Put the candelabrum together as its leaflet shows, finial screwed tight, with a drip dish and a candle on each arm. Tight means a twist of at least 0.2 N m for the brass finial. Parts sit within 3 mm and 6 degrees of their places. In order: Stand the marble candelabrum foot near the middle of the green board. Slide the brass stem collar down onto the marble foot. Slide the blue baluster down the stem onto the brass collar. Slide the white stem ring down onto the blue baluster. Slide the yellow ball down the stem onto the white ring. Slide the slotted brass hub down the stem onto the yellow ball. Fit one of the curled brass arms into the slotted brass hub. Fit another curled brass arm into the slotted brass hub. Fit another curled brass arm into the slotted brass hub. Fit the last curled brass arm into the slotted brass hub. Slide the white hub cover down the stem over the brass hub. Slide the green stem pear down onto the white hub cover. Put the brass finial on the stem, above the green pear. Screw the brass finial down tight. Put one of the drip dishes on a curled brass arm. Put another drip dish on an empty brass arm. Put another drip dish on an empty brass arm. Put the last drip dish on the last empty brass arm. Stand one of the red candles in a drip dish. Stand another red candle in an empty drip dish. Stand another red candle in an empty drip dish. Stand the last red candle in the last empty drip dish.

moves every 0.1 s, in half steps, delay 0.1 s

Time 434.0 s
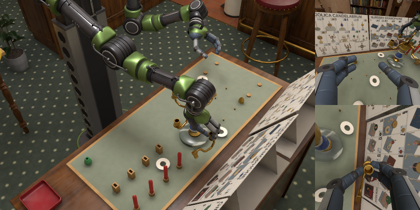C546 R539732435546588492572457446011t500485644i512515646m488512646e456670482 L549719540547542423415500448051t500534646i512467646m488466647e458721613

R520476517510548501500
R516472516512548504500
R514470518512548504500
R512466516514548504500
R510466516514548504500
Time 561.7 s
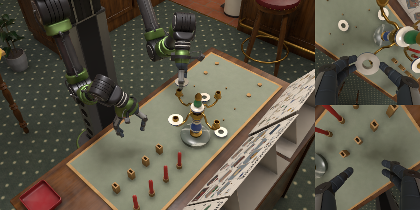C546 R463741449507599488402504480065t500458645i512541646m488541646e404740509 L514716490500600500490500401049t500535645i512469647m488469646e490724559

R499498504 L499500490
hold
hold
hold
hold
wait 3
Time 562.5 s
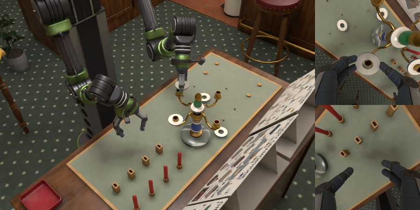C546 R463741449507599488402504480065t500458645i512541646m488541646e404740509 L514716487500600501490501400049t500535645i512469647m488469646e490724557

hold
L501498504
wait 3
L494500501
L488504500500500498500
L482512499
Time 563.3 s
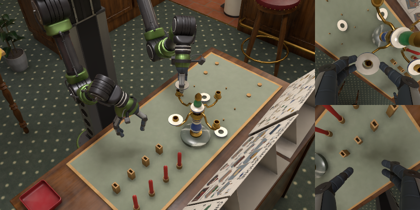C546 R463741449507599488402504480065t500458645i512541646m488541646e404740509 L513717487501600501490501400049t500535645i512469647m488469646e490724558

L482518501503500496500
L486522502
L492520503
L498516502
L500512502
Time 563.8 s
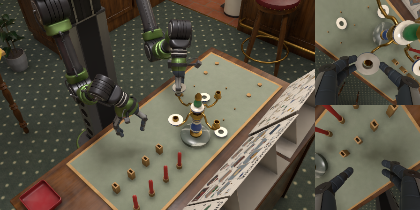C546 R463741449507599488402504480065t500458645i512541646m488541646e404740509 L511721487502600503490503400049t500535645i512469647m488469646e487726559

hold
hold
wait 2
L499504504
L499510504
L499518504
